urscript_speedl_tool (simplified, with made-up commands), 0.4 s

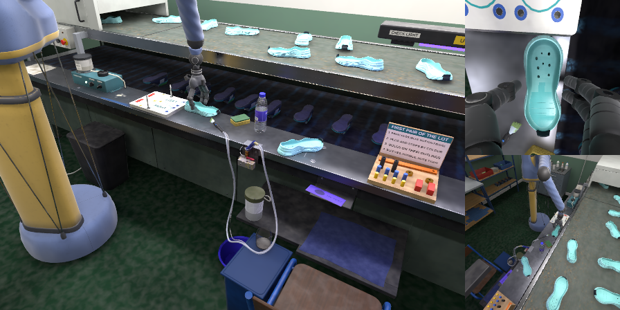R -196 761 1704, 0 100 0, 53 0 85, 80, tips 0 -52 176, 15 50 178, -15 51 178. Base. Camera 1562, 0 55 83, 100 -1 0

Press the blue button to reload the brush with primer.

speedl(in_tool([-0.002, 0.000, -0.011, 0.00, 0.00, 0.00]), a=5)
rq_move(121)
set_thumb([0.000, 0.000, 0.000])
set_index([0.000, 0.000, 0.000])
set_middle([0.000, 0.000, 0.000])
set_base([0.000, 0.000, 0.000])
